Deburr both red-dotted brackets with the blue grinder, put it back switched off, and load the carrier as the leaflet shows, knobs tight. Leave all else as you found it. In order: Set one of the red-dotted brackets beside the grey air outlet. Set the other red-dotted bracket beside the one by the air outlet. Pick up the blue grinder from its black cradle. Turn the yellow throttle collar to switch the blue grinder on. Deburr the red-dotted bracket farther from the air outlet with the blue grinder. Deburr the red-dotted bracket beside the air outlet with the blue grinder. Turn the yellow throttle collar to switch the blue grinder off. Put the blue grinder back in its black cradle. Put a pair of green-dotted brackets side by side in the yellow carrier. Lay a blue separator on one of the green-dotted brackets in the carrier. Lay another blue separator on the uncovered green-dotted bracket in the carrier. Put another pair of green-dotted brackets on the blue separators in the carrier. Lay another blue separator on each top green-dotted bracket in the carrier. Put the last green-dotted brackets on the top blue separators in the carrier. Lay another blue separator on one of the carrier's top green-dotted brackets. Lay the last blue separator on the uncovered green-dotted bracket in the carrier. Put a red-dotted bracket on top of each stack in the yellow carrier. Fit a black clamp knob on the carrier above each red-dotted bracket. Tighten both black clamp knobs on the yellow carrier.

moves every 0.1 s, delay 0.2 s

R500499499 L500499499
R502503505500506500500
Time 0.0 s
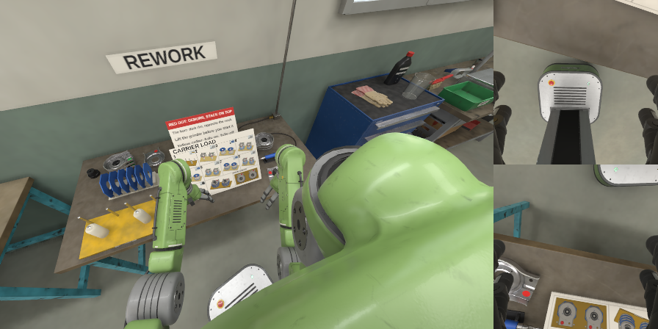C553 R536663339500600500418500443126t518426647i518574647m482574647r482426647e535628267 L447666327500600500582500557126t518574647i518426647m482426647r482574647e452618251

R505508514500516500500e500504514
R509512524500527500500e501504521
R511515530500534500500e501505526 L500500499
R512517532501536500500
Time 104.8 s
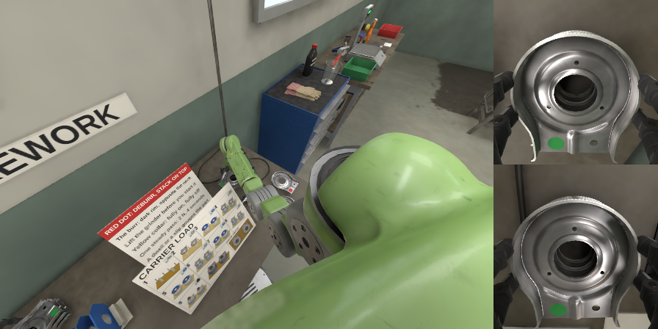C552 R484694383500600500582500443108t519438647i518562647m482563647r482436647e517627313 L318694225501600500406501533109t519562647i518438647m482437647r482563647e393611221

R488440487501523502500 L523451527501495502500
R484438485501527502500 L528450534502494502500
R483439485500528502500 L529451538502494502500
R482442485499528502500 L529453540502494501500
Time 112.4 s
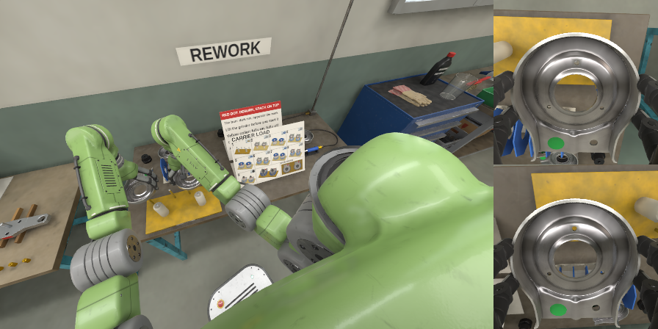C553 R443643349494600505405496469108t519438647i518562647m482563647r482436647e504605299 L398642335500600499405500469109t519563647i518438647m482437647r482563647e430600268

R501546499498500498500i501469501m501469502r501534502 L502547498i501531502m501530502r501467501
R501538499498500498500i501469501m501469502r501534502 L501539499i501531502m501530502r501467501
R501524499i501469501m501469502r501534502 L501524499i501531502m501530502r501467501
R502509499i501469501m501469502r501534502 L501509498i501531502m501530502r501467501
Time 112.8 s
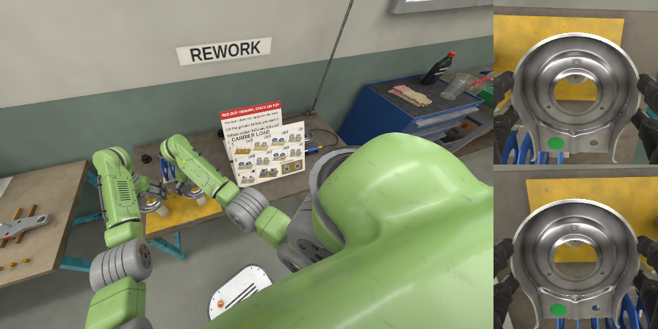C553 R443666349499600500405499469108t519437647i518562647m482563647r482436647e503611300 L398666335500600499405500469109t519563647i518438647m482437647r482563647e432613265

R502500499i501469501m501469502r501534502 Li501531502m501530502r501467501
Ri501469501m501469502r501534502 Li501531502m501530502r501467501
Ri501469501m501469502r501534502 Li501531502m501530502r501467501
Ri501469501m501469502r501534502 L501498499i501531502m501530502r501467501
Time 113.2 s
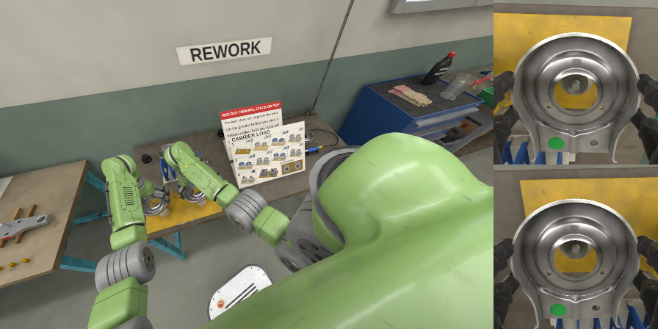C553 R444671349500600500405500469108t519437647i518562647m482563647r482436647e504612299 L399671334500600499405500469109t519563647i518438647m482437647r482563647e432614265

R500498499i501469501m501469502r501534502 Li501531502m501530502r501467501
Ri501469501m501469502r501534502 Li501531502m501530502r501467501
Ri501469501m501469502r501534502 Li501531502m501530502r501467501
Ri501469501m501469502r501534502 Li501531502m501530502r501467501
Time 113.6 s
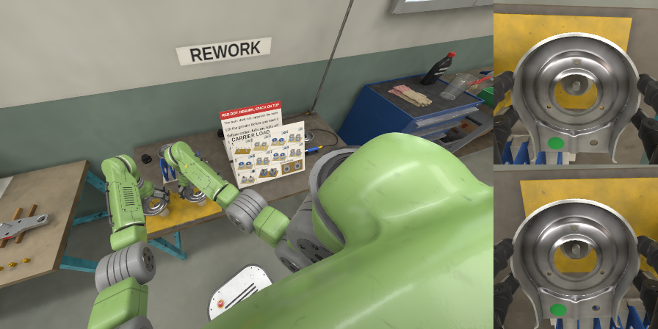C553 R444671349500600500405500469108t519437647i518562647m482563647r482436647e503612300 L399671335500600499405500469109t519563647i518438647m482437647r482563647e432614265

Ri501469501m501469502r501534502 Li501531502m501530502r501467501
Ri501469501m501469502r501534502 Li501531502m501530502r501467501
R500501499i501469501m501469502r501534502 L501501499i501531502m501530502r501467501
R500512499i501469501m501469502r501534502 L500513500i501531502m501530502r501467501
R501524498499500500500i501469501m501469502r501534502 L500525500i501531502m501530502r501467501
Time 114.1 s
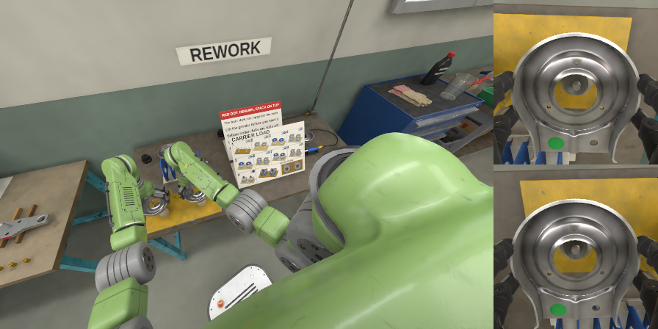C553 R443671349500600500405500469108t519437647i518562647m482563647r482436647e503612300 L399671335500600500405500469109t519563647i518438647m482437647r482563647e432614265

R501532498i501469501m501468502r501534502 L501532499i501531502m501530502r501467501
R501534499i501469501m501469502r501534502 L501533499i501531502m501531502r501467501
R501535499i501469501m501469502r501534502 L501535498i501531502m501530502r501467501
R501534499i501469501m501469502r501534502 L501533498i501531502m501530502r501467501
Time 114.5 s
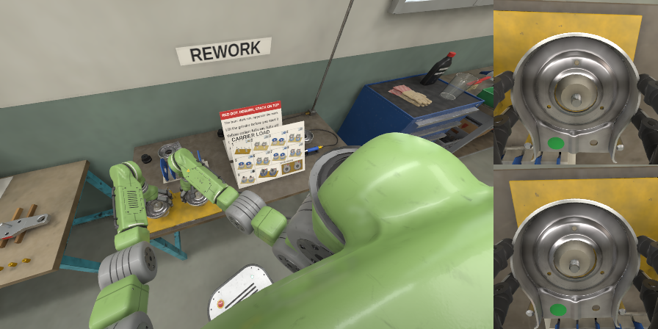C553 R443684349500600498405500469108t519437647i518562647m482563647r482436647e503617300 L398684335500600499405500469109t519563647i518438647m482437647r482563647e432617265

R501531498i501469501m501469502r501534502 L501531498i501531502m501530502r501467501
R501526499i501469501m501469502r501535502 L501526499501500500500i502531502m501531502r501467501
R501514499i501469501m501469502r501535502 L501514499i502531502m502531502r501467501
Ri501469501m501468502r501535502 L501503498i502531502m502531502r501467501
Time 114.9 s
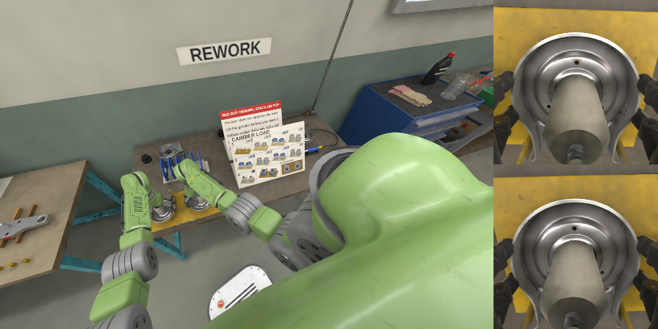C553 R443698349500600498405500469108t519437647i518562647m482563647r482436647e502620301 L398698335500600499405500469109t519563647i518438647m482437647r482563647e431619267

Ri501469501m502469502r501535502 L501498498i502531502m502531502r501467501
Ri501469501m502468502r501535502 Li502531502m502531502r501467501
R501500499t499513501i501478501m501478502r501524502 L501499499500500500500t499487501i501521502m501521502r501477502
R501499499t500504500i500494501m500494501r500507501 Lt500496500i500506501m500506501r500493501
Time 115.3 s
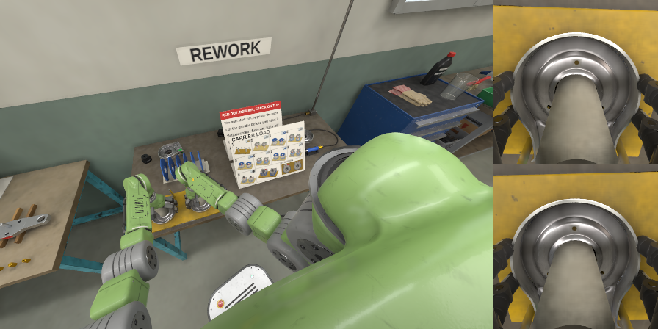C553 R443699349500600499405500469108t519437647i518562647m482563647r482436647e502621301 L398699335500600500405500469109t519563647i518438647m482437647r482563647e431619267

R501494499t500499500i500501500m500501500r500499500 L501494499t500501500i500499500m500499500r500501500
R501478500t500499500i500501500m500501500r500499500 L501478499t500501500i500499500m500499500r500501500
R501461500t500498500i500501500m500501500r500499500 L501461499t500502500i500499500m500499500r500502500
R501455498t500496500i500504500m500504500r500497500 L501456498t500504500i500496500m500497500r500503500
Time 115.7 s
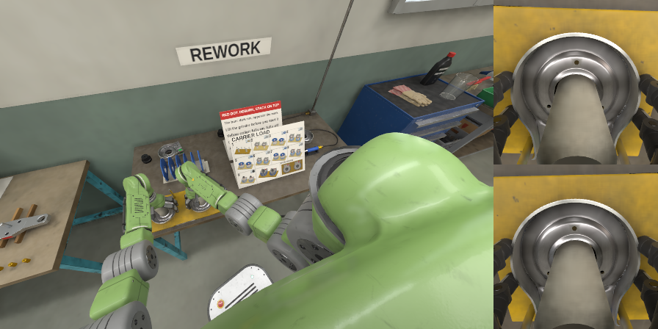C553 R443696349500600499405500469112t519436647i518563647m482565647r482434647e503620300 L399696335500600499405500469113t519564647i518436647m482435647r482565647e431619266

R502462497t500494500i500507500m500506500r500495500 L501462498t500506500i500494500m500494500r500505500
R501478499m500504500 L501477499r500504500
R500493500i500503500
Li500499500r500501500
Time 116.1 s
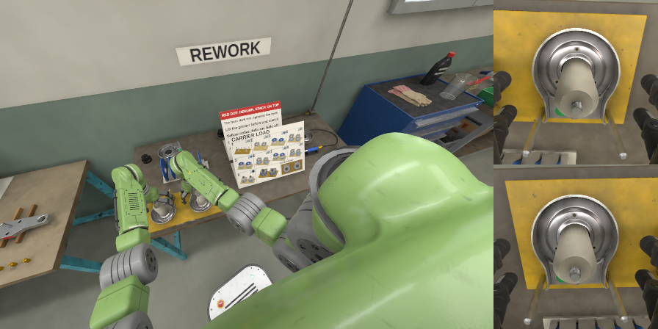C552 R443681349499600499405499469124t519430647i518570647m482571647r482429647e503617300 L398681335500600500405500469124t519570647i518430647m482430647r482570647e431617266

hold
R504497501t499500500 L501498500500502500500t499495500i500502500m500503500r500496500
R515487508e506493503 L505495504503511501500t499490500i500508500m500509500r500490500e499499502
R528478517e505494503 L509491510505522502500t500489500i500511500m500511500r500488500e505499500
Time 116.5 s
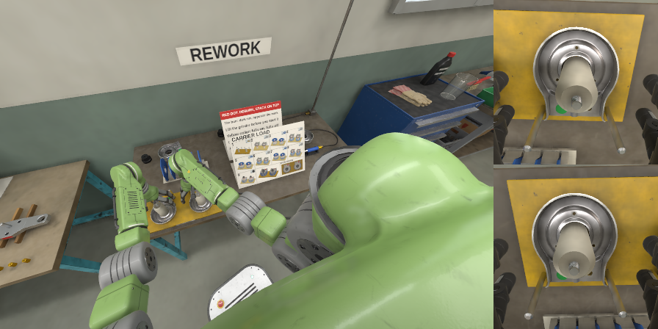C553 R444681349500600499405500469125t519429647i518571647m482571647r482429647e503617300 L398681335500600499405500470124t519569647i518430647m482430647r482570647e432617265

R540473525 L513488516507531504500t500492500i500510500m500511500r500489500
R548474531 L515486520508535506500t500495500i500510500m500511500r500488500
R552478536 L515486521508537507500t500496500i500510500m500511500r500488500
R552485535 L515485521508538508500t500495500i500510500m500511500r500488500
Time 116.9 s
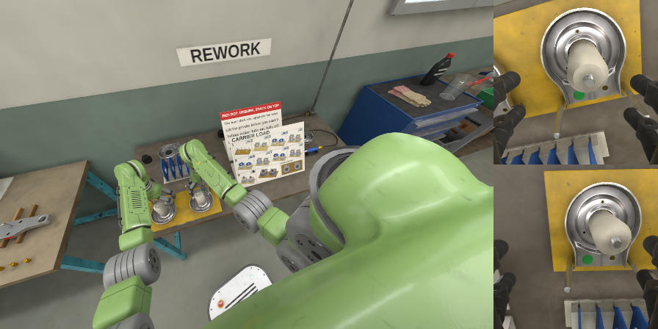C553 R458672359499600499405499469125t518429647i518571647m482571647r482429647e510615302 L402678342497600509401496510098t518557647i518443647m482444647r482555647e434618265

R545491530 L514486520507538509500t500493500i500510500m500511500r500488500
R534496523 L514486520507538510500t500492500i500510500m500511500r500488500
R519498512 L514486520507537512500t500492500i500511500m500511500r500488500
L514487520506537513500t500492500i500511500m500512500r500488500
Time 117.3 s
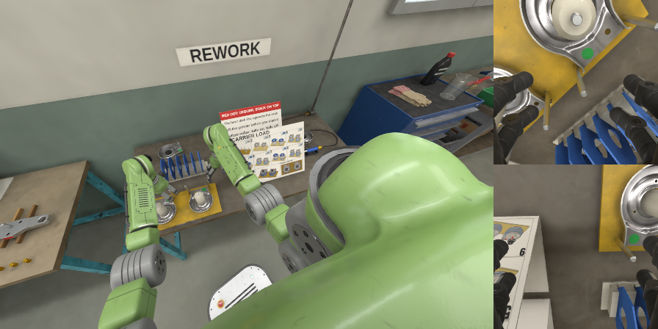C553 R475668371499600499405499469125t518429647i518571647m482571647r482429647e515613305 L407673350493598520418483554081t518551647i518454647m482456647r482542647e437618265

L514488520506537514500t500491500i500512500m500512500r500488500
L514490521506536515500t500491500i500512500m500513500r500488500
L514495520505535516500t500488500i500513500m500513500r500488500
L514499520505535518500t500488499i500514499m500512499r500495499
